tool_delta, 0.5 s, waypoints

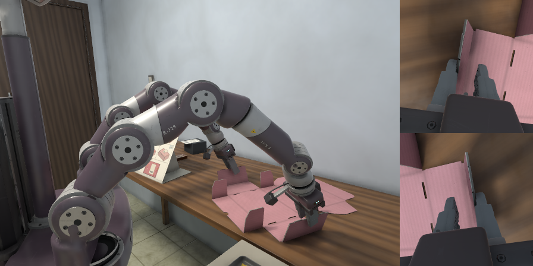R 296 380 607, 33 89 31, 36 18 -91, 25. L 141 383 996, 45 89 0, 36 -18 -91, 26. Base. Camera 446, -1 20 98, 100 3 0

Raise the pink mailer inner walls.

R491453519469499484511 L493546518532500515511 B500500500
